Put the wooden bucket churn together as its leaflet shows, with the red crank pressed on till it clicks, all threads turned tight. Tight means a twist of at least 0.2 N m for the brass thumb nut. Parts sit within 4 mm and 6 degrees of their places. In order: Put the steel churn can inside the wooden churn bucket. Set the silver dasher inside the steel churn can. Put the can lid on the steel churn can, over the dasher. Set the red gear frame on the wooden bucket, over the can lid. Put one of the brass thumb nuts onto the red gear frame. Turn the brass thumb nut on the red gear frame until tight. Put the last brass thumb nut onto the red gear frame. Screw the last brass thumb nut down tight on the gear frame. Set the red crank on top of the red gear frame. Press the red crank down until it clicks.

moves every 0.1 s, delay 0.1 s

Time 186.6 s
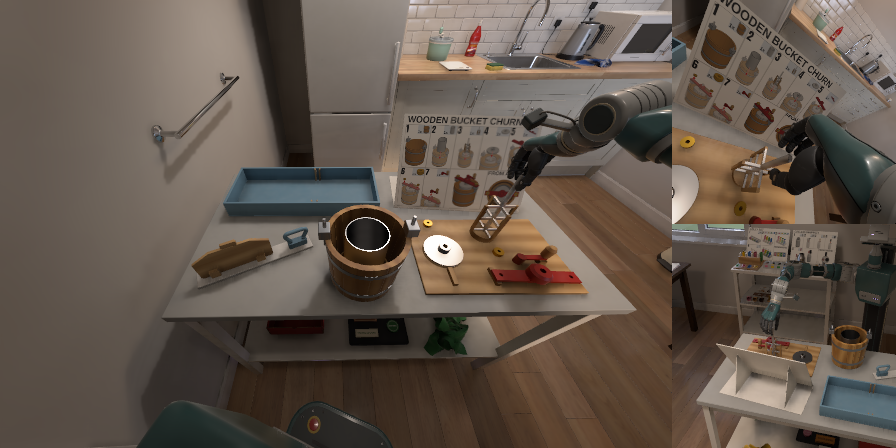C547 R612580363500600500526500597030t515524624i521569625m504569625r487569622l472572609e612541257

Rt500504500i500495500m500495500r500495500l500495500
Ri500495500m500495500r500495500l500495500
Rt499504500i500495500m500495500r500495500l500495500
Rt499504500i500495500m500495500r500495500l500495500
Rt500504500i500495500m500495500r500495500l500494500
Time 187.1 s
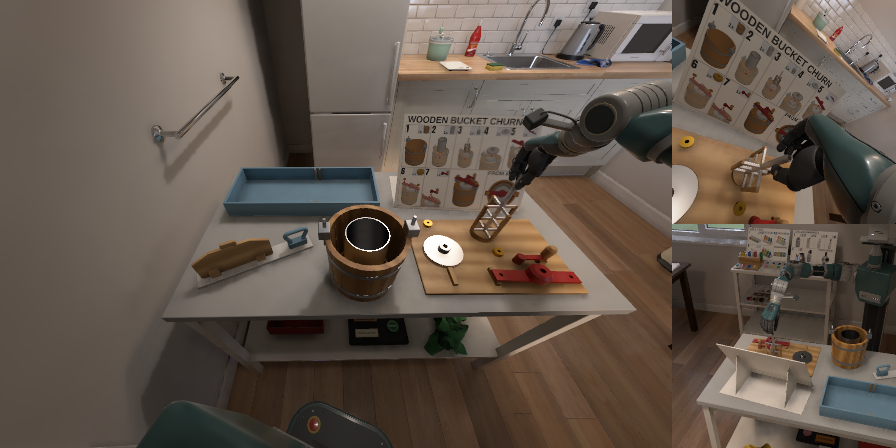C547 R612581363500600500526500597017t515529624i521562625m504562625r487562622l472564609e612541257

Rt500504500i500494500m500495500r500495500l500494500
Rt500504500i500494500m500495500r500494500l501494500
Rt500504500i500494500m500495500r500494500l501494500
Rt500505500i500495500m500494500r500495500l500495500
R498497499t500503499i500498499m500499499r500495500l500495500
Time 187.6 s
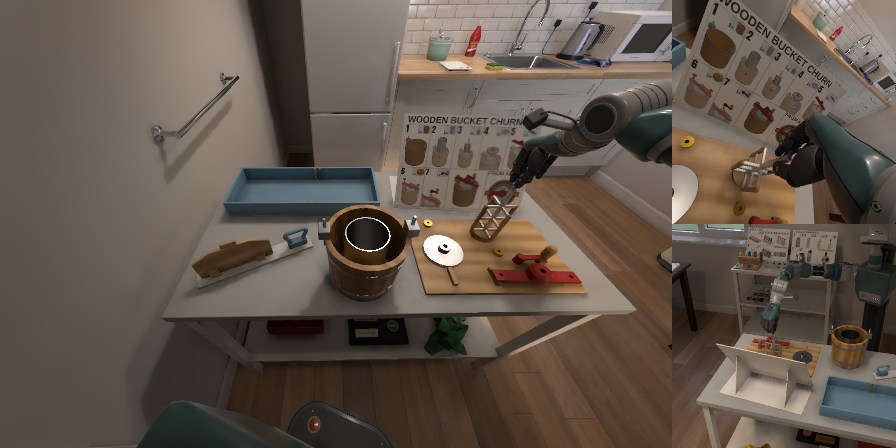C547 R612580363500600500525500597005t515534625i521553626m504555626r487553622l473555609e612541257

R498484499t501508497i500497498m500498498
R498468500t501512495i500496497m501497497
R498453500t500510496
R497446499t499508498i500496499m501493497r500499500l500499500e490478507
R494444498t499506498e488475507
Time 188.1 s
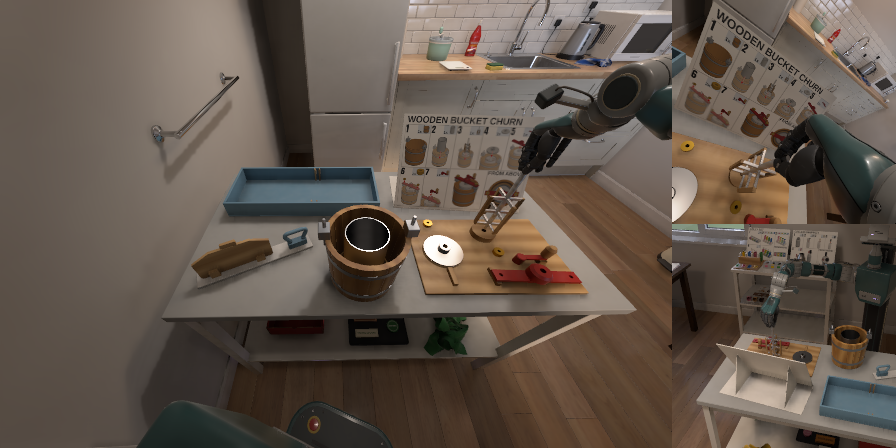C547 R611566363500600500525500597000t517538623i521550624m504557626r487549622l472551609e609534259

R490445496i499497499e487476507
R481449494500499499500t498508498i499497499l500499500e488478505
R473453491e489479503
R465460488e491480500
R458467486e492483498
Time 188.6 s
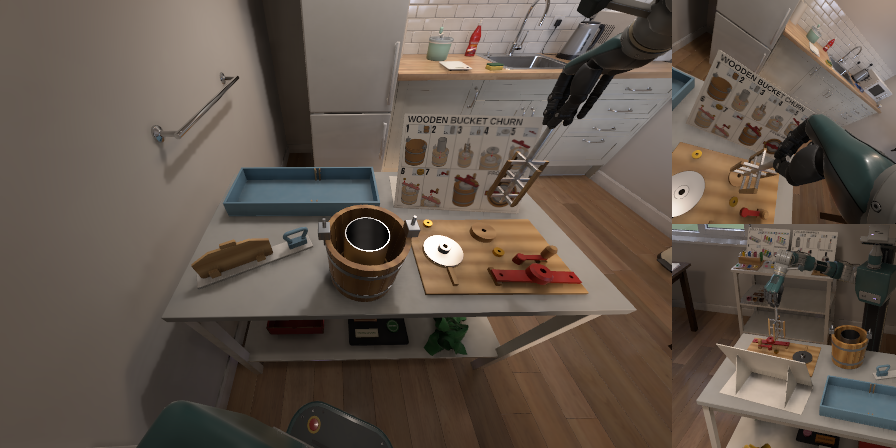C547 R603539360500600500525500597000t516538624i521549624m504556626r487548622l472550609e603522260

R453475484t499509497i500496499m500492497r500499500l500499500e494485497
R450481483e494487497
R449485482500499500500e494488498
R448487482e492488500
R448487483e490487502
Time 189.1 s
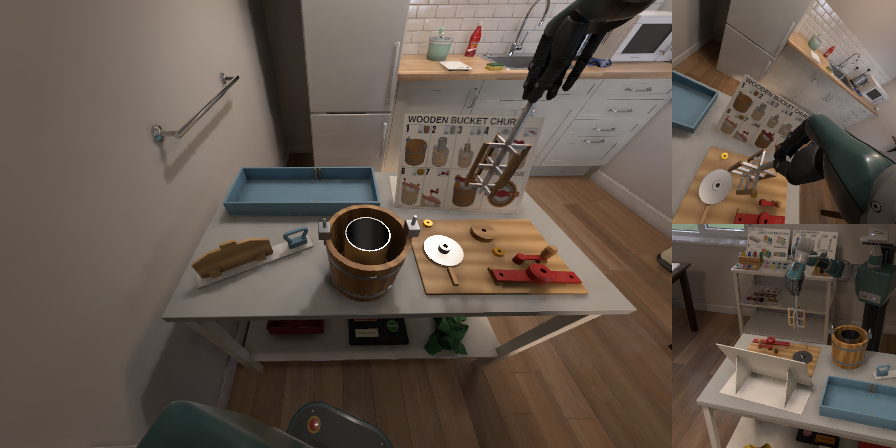C547 R577528351501600501524499597000t516538624i521549625m503556626r487548622l472549609e600514258

R448487483e488486504
R448487483499499500500t498509497m501492496e486486505
R448488482e484485505
R448488482e482484505
R448488482e480484506
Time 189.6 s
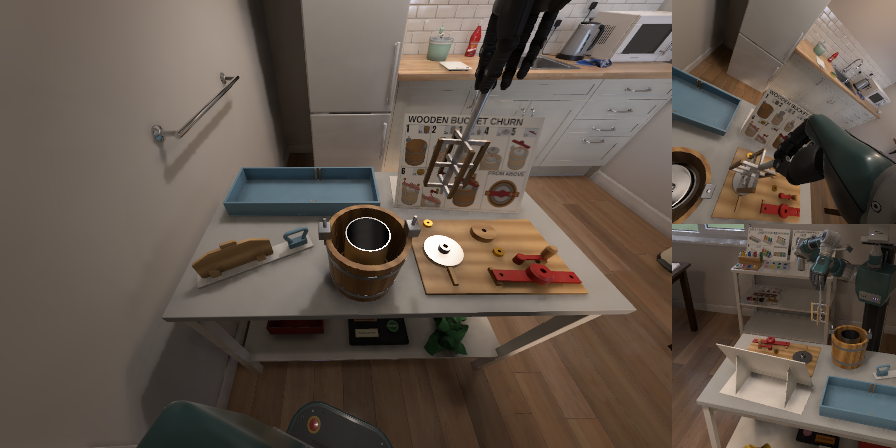C547 R550522342501600500523500597000t516538624i521549625m503556626r487548622l472549609e592505260

R448491482e479485507
R448496483500499500500e479487507
R452508484e482492508
R457518485e487496508
R469527489e494502508
